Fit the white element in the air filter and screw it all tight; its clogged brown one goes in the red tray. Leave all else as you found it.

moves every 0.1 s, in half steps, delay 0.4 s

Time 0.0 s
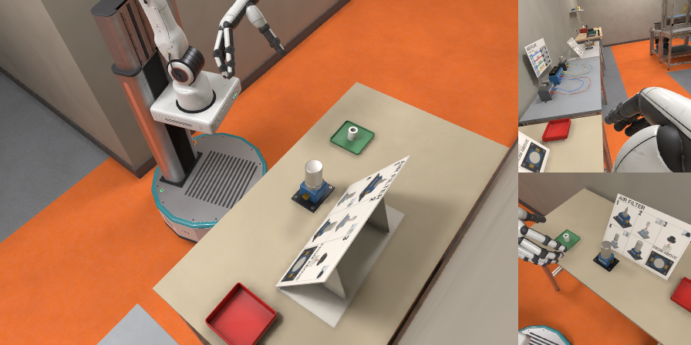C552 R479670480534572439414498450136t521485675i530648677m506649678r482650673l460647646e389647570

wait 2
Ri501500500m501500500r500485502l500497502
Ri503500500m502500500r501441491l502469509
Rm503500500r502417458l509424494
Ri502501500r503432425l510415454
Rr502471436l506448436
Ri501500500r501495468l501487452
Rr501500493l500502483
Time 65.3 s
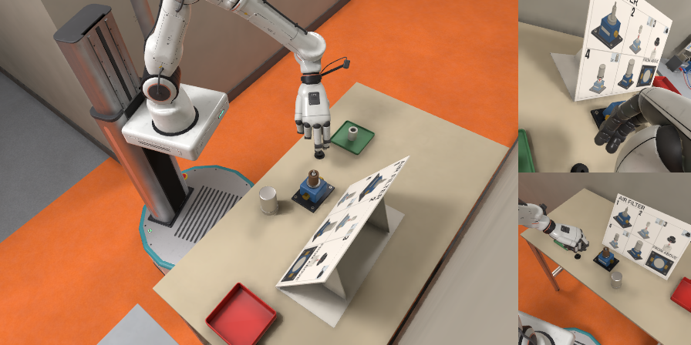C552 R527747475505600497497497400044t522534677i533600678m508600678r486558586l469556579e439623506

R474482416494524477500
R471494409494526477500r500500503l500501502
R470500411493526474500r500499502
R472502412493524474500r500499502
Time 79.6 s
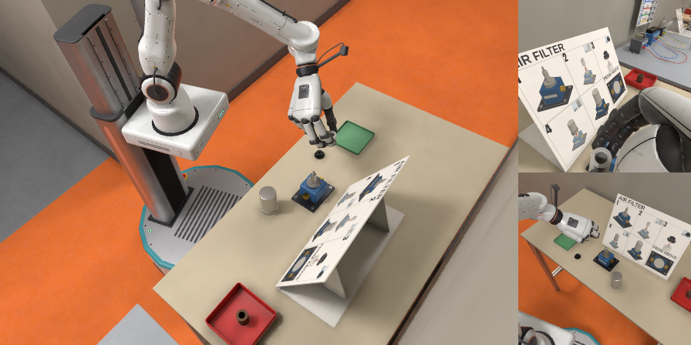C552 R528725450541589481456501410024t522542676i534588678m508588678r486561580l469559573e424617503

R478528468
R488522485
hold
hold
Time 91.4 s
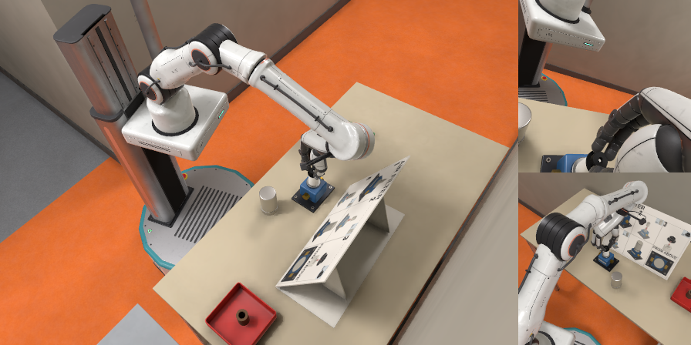C552 R518738433499600500468500595016t520548676i533585677m509586677r485561579l469560572e455647463

R497498501500490500500t500499500m500501500
R497498501500460500500t500498500i500502500m500502500
R500498500500426500500t500498500i500502500m500502500
R501500503500408500500t500497500i500503500m500503500
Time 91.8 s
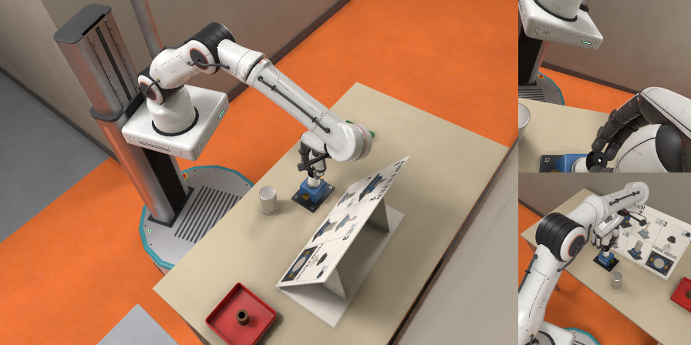C552 R518737433500600500467500594017t521548676i534586678m509586677r485561579l469560572e454646463

R501500503500398500500
R499498502499394502500t500498500m500501500r500499502l500499502
R499498502498392503500t501498500i500501500m500501500r501497505l501497504
R499498502498390503500i500501500r501497509l501497508
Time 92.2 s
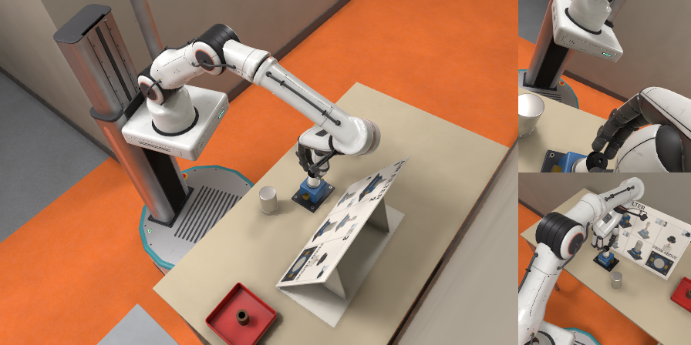C552 R518737433501600500434500575022t520545676i534588678m509589677r485561579l469560572e460649467

R501498503499388502500i500501500r500500506l500499504
R498496503499388502500r500499504l500500502
R498496503497390501500r500500503l501500502
R498496503498392499500i500501500r500500503
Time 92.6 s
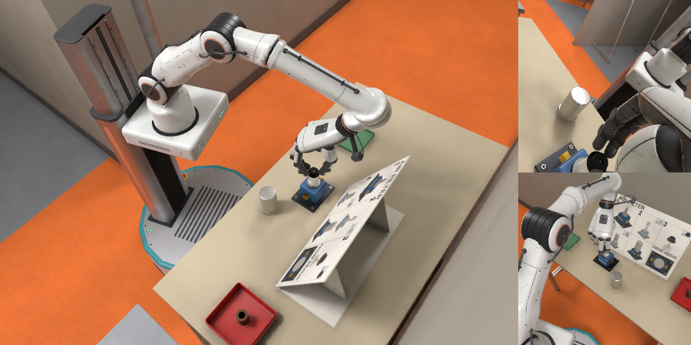C552 R518738433501600501400501506027t521542676i534590678m509591677r486559583l469558576e460643478

R496496502498394499500r500500503l500500502
R496496502498396499500r500500503l500500502
R496498502499400497500r500499502l500500502
R496498502501400498500r500499502
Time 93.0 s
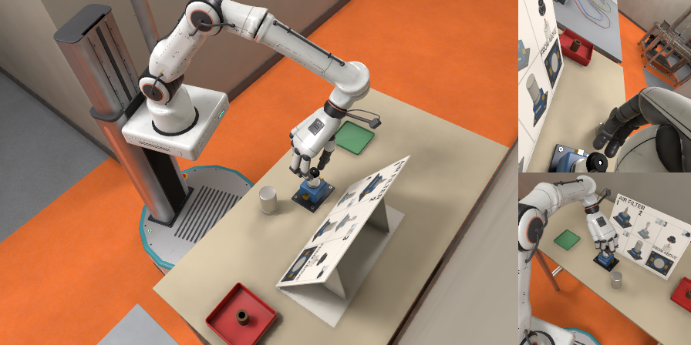C552 R518738433500600501422501437028t521542676i534591678m509591677r486558589l469557580e451632487

R494498501501402498500l501499501
R496496502501410496500t500501500i500499500m500499500l501499502
R496498502501438496500t500507500i500493500m500493500
R497498501501476496500t500504500i500496500m500497500
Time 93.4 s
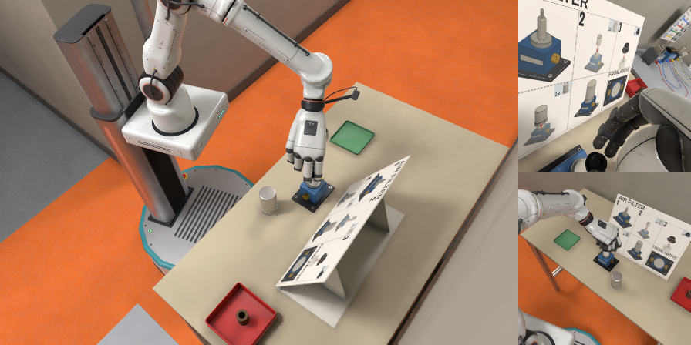C552 R518738433499600501499501400028t521541676i534592678m509591677r486558593l469557583e429619495

R498500499499498497500t500504500i500499500r500500498l500500499
R498500499499512497500t501507498i499500499m500498499r500500496l500500496
R500500500501544498500t501506498r500500496l501500496
R500500500500576500500t501506498r500500496l501501496
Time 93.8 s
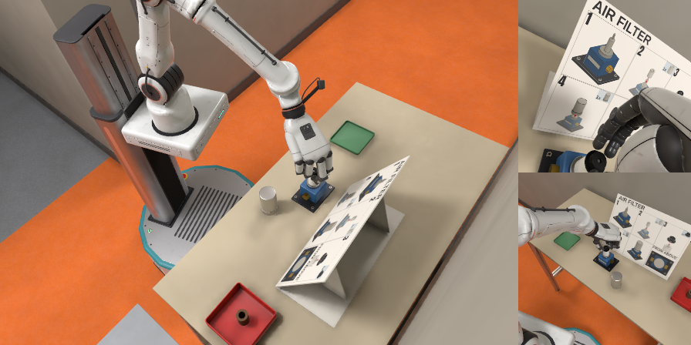C552 R518738434499600500551501414022t521545676i534588678m509588678r486557594l470556585e419616496

R503498499497594501500t501506498i500499500m500498499r500500496l501501496
R503498499497598501500t502508498i500498500m500498499r500500496
R503498499499604502500r500501496l500501497
R504500498501604503500i500498500m500498499r499501496l500501497
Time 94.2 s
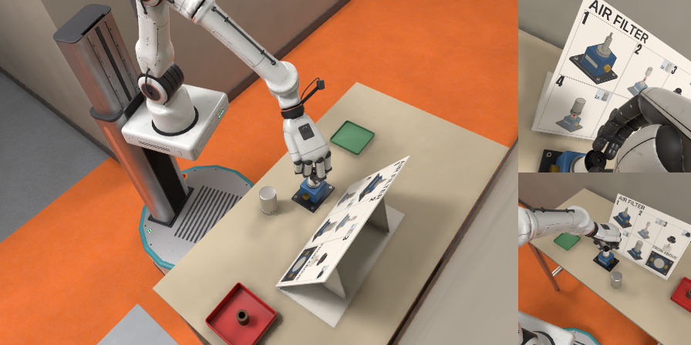C552 R517738434500600501539500408020t521546676i533587677m509587677r486557591l470556581e421616496

R504500498501606503500t504509498r499501496l500501497
R502500497501606503500m500497499r499501496l500501497
R502500497502610501500t505509498
R501502496500610500500i500498499m500496499r500502498l500501498
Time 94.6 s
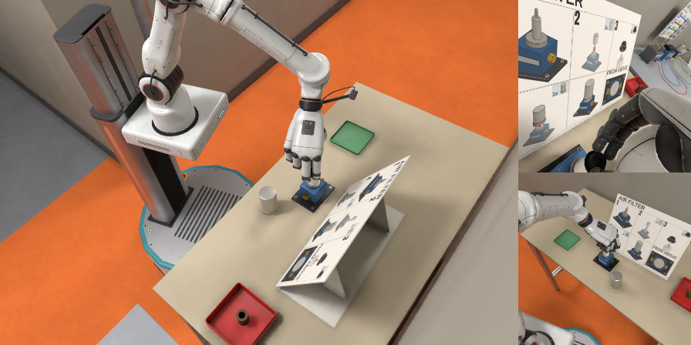C552 R517738434501600500468500405019t519545676i533586677m509587677r487557586l470557577e437623493

R501502496500610500500
R499502494501612498500r500502499
R499502494501610498500
R498502496501608498500t502508498r499502499
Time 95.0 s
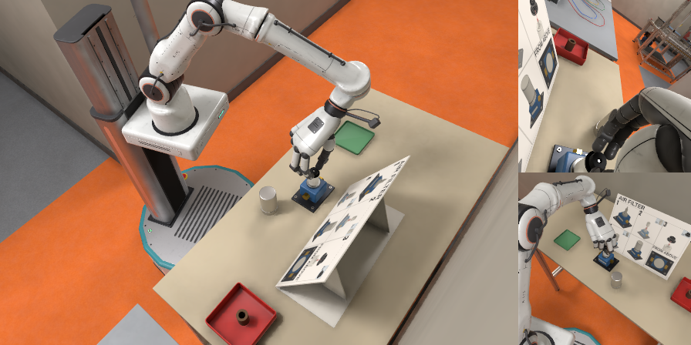C552 R518738434500600499409500458019t519546676i533586677m509588677r486558581l469559573e456636485

R496502495502606497500
R495500497502600497500
R495500497499592497500
R497500498501558496500
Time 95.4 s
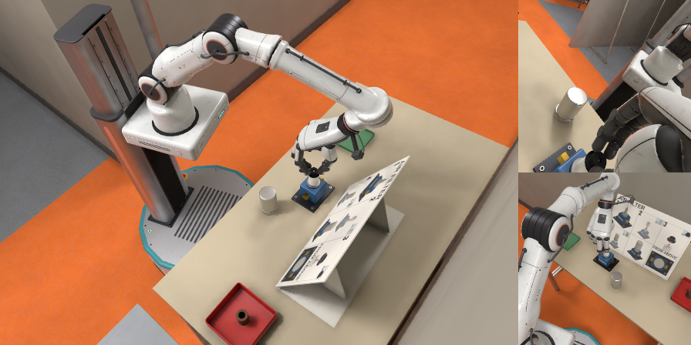C552 R518738434499600499412500548019t521547676i534587677m509588678r486560580l469559572e462650469

R496500499501522496500
R496500499
R496500499501500498500
hold
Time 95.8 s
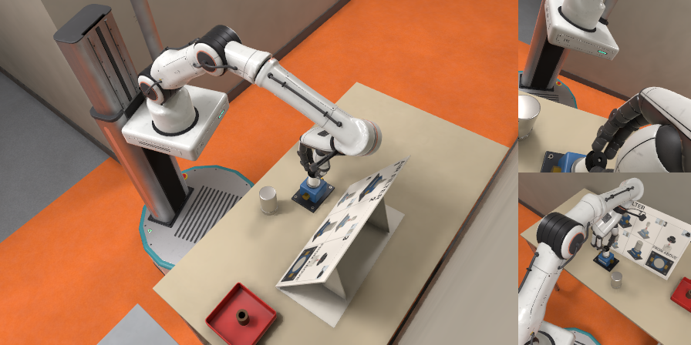C552 R518738433498600499459500591019t520547676i534586677m509588678r485561579l469559572e457648464

hold
R496496499t502506499
R496494499500496500500t501502500i500499500m500498500
Rt500499500i500501500m500501500
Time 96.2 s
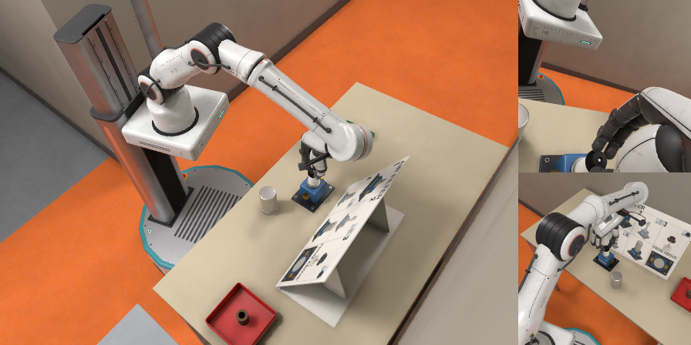C552 R518738433500600500468500595018t520547676i534586677m509588678r485561579l469559572e455647463

R497496501500490500500
R497498501499458497500t500498500i500502500m500502500
R500498500501426498500m500502500
R501500503499408502500t501498500i500502500m500502500r500499502l500499502
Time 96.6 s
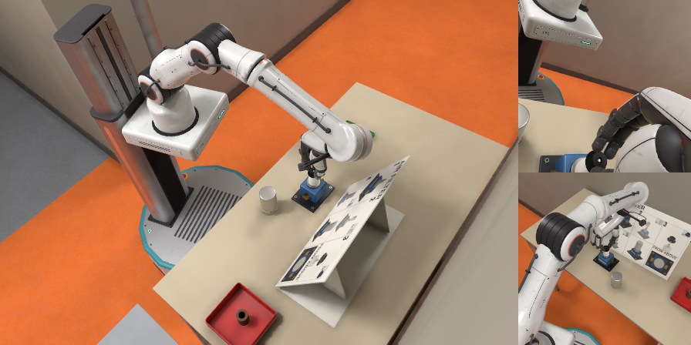C552 R518738433500600500467500594019t519547676i534586677m509589678r485561579l469559572e455647463

R502502504499400502500t501498500i500502500r501495505l501496504
R499500504499394502500t502498501i500502501r500499507l500499506
R499498502499392502500i500502501r500499505l501499504
R499498502498390503500t501499500r500500503l500501505
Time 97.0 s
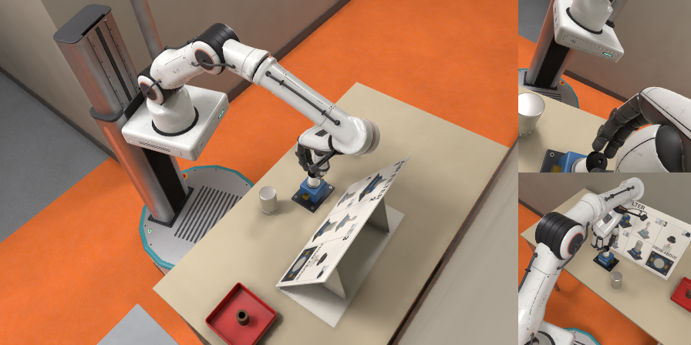C552 R518737433501600500441500581023t519545676i534588677m509591678r485561579l469559572e458649465

R498498503498390503500r500500503l500501504
R498496503499388502500t500499500r500500503l501500502
R497496501497390501500r500500503l501500502
R497496501498392499500r500500503
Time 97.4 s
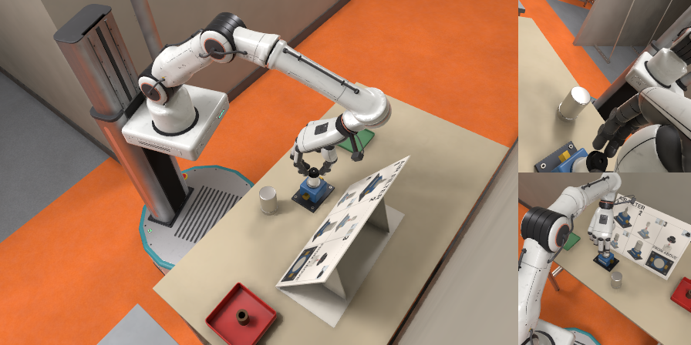C552 R518738433502600501400501506027t521542677i534591678m509592678r486558587l469557578e460643478

R496498502500392500500r500500503l500499502
R496496502498396499500
R496498502499396497500r500499502l501499501
R496498502501400498500l501499501
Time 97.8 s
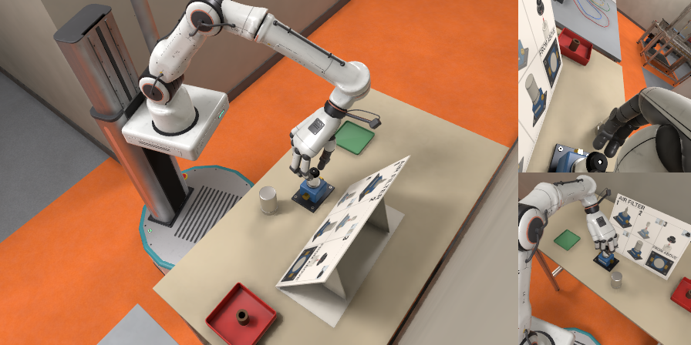C552 R518738433500600501421500438028t521541677i534591678m509592678r486558590l469557582e451632487

R496498502501404498500
R496498502501410496500t500503500i500498500m500497500
R496498502501440496500t500506500i500492500m500494500
R497500501501474496500i500495500
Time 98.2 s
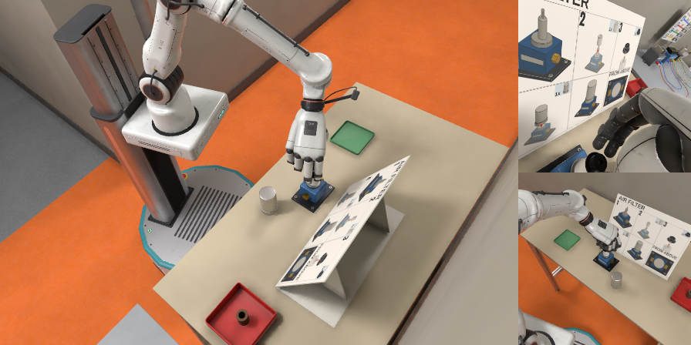C552 R518738433499600501499501400029t521541677i534591678m509592678r486557593l469556584e429619495

R499500502501498496500t500505500i500494500m500494500
R497500501499512497500t501503499i500499499m500498499
R497500501500542500500t501506498i499497499m500496498r500500498l500500498
R500500500500576500500t501510497i499496498m500495497r500500496l501500496
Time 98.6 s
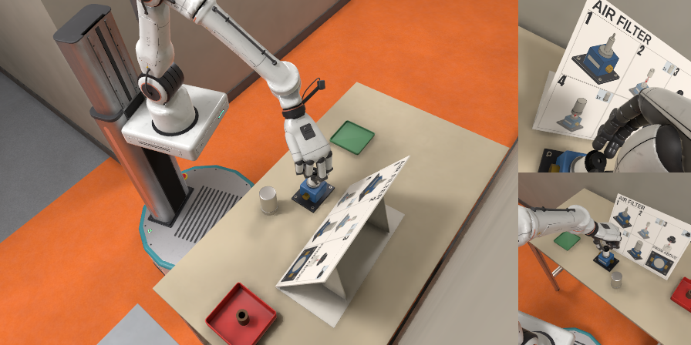C552 R518738433498600500549501413023t521544677i534588678m509589678r486557594l470555584e420616495

R500500500499594502500t501510497r500500496l501501496
R500500500499600502500i499495499m500494498r500500496l501501496
R501500498499602502500t502511497i499496499r500500496l501501496
R501498498499604502500r500501496
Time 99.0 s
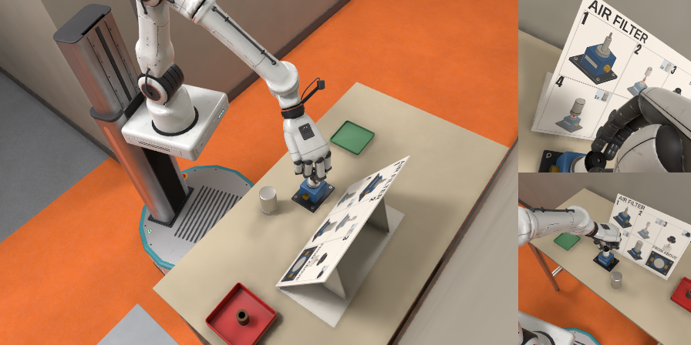C552 R518738434500600500539500408019t521546677i534585678m509587679r486557593l470555584e421616496

R503500499501606503500r500501496l500501497
R501500498502610501500r500501496l500501497
R501500498502610501500
R502500497502608501500t504511497m499494497r499501497l500501497
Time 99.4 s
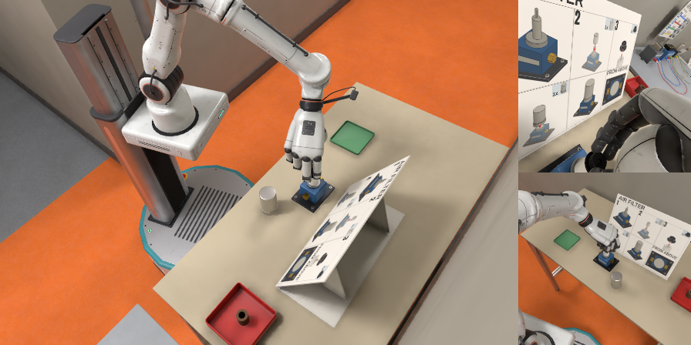C552 R518738433501600500459500409018t520545677i533584678m509586679r486557587l470557578e442625492

R501500496501608498500
R499500497501610498500t504510498r499502498l500501498
R499500497501608498500
R498500496501608498500
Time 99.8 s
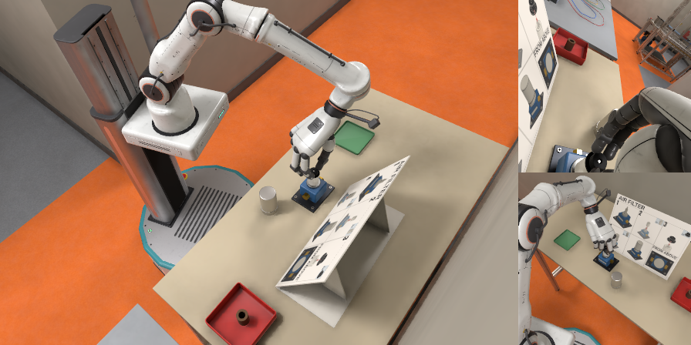C552 R518738434500600499409500459018t519546676i533584678m509587679r486558583l470558575e456636485

R498500496502606497500r500502499
R496500495502602497500
R495500497501592496500
R497500498501560496500
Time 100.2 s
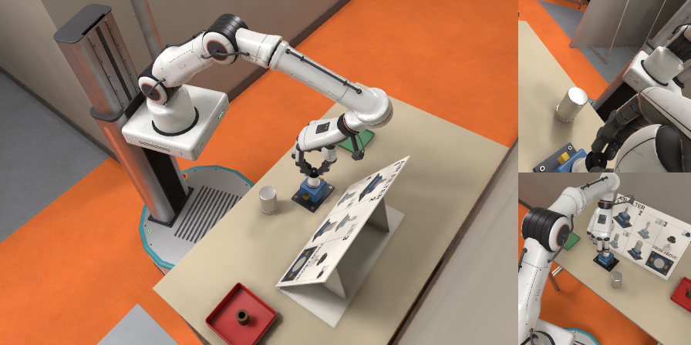C552 R518738434499600499407500538018t520547676i533585678m508587678r486560580l469559572e463649472

R497498498501524496500
hold
hold
R497496498501498498500t503508498m500494498
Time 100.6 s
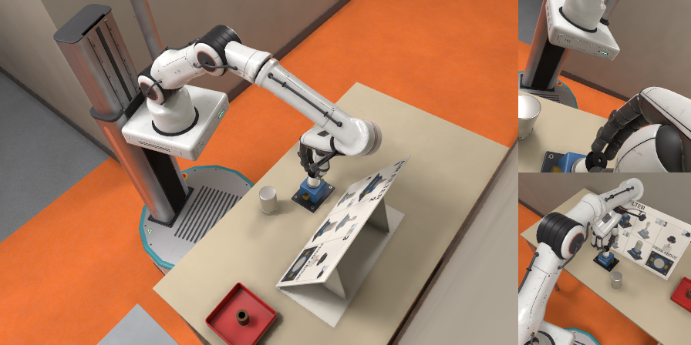C552 R518738433498600499459500591018t520546677i533585678m508587678r486561580l469559572e457648464

R497494498501496498500t501503499i500499499m500498499
R497494498498496499500t500499500i500501500m500501500
R497494501498490499500i500501500
R497496501500458500500t500498500i500501500m500502500
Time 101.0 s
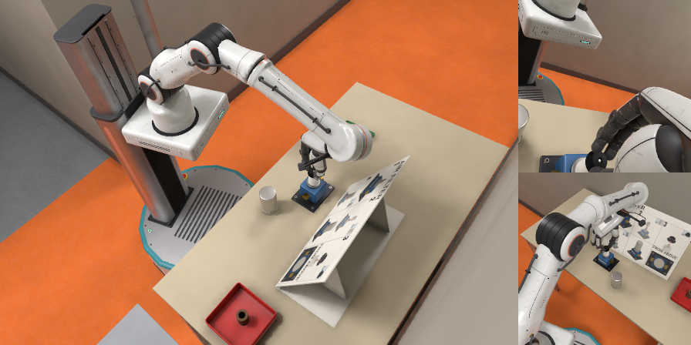C552 R518738433500600500469500595018t520547676i533585678m508587678r486561580l469559572e455646463

R500498500500424500500t500497500i500502500m500502500
R502500501500406500500t500496500i500504500m500503500
R501500503500398500500i500504500m500502499r500499502l500499502
R501500503499396502500t501499500r500500505l501497508
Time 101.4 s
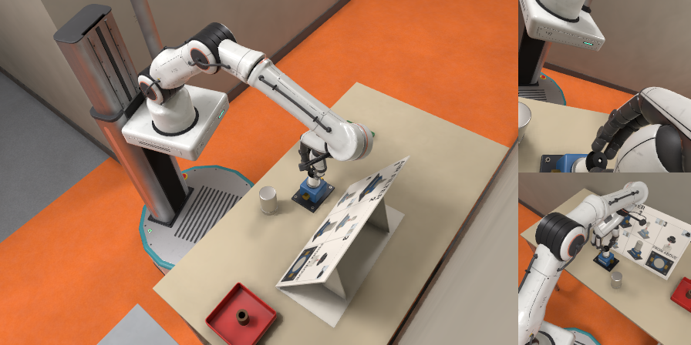C552 R518738433500600500465500594020t520545677i534586678m508589679r486561580l469559572e455646463

R498500503498398503500r500498505l500499506
R498500503498398503500t501500500i500501500m501500500r500497509l500499503
R499498502499398502500l501498504
R497496501499398502500r500501505l502498504
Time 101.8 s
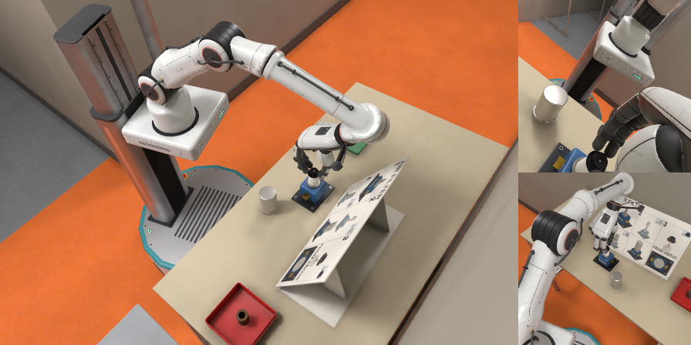C552 R518738433502600501411502545028t520541677i534590678m508592678r486560581l469558573e461648472

R497496501499396502500r500500503l501499504
R499496502497398501500
R498498503498400499500l500500502
R496498502500398500500r500499501
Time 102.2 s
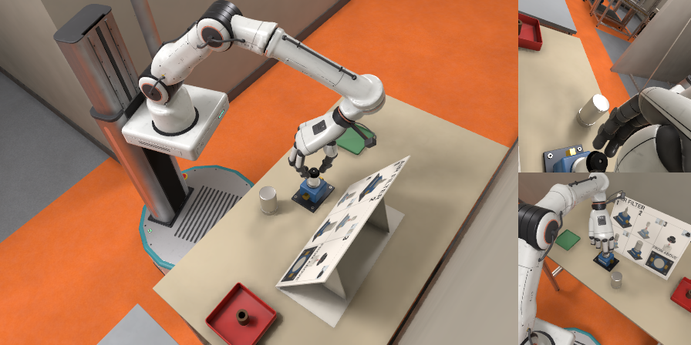C552 R518738433501600501402501479029t521541677i534591678m509592678r486557590l469556579e458640481

R496496502501398498500
R496496502499398497500
R496498502499400497500
R496498502501416496500
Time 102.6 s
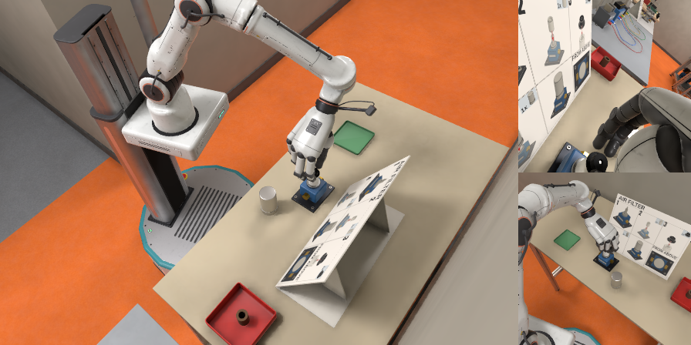C552 R518738433500600501445500417029t521541677i534592678m509592678r486558593l470555583e445627491

R497498501502430497500
R496498502502436497500
R497498501501448496500t500504500i500496500m500495500
R497498498499470497500t500510500i500491500m500490500
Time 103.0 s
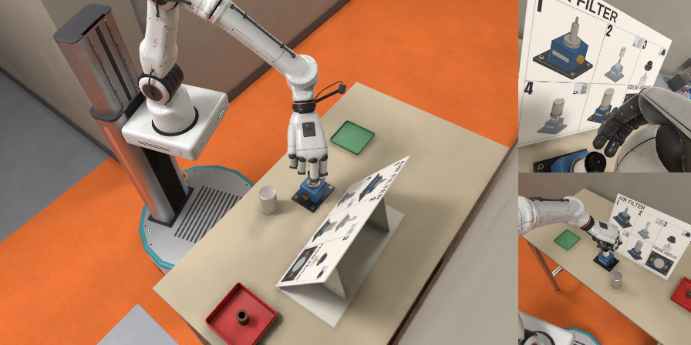C552 R518738433498600500525501403029t521541677i534592678m509592678r486557594l470555584e424617495

R498500499t500503500i500499500m500499500
R497500501501504498500t501505498i499499499m499498498r500501497l501501498
R497502501501518498500t501509497i499499499m499497497r500500496l501501496
R500500500500542500500t501507498r500500496
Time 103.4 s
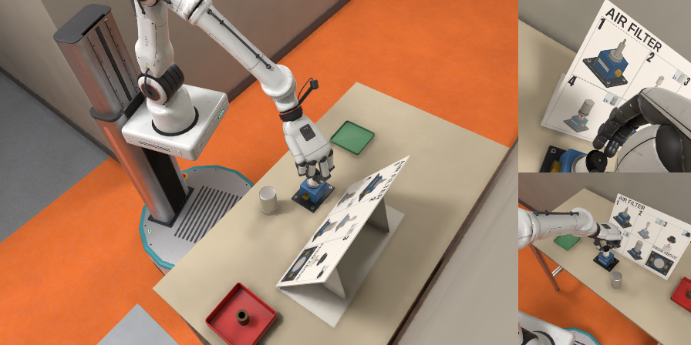C552 R518738434499600500561501421027t521542677i534591678m509591678r486557594l470555584e418616495

R500498500498560499500t500505499m500497499r500500496l501501496
R500498500497572501500t500506498m500496499r500500496l501501496
R501498498499586502500t501508498i500498499r500501496
R503500499499594502500r500501496l500501497
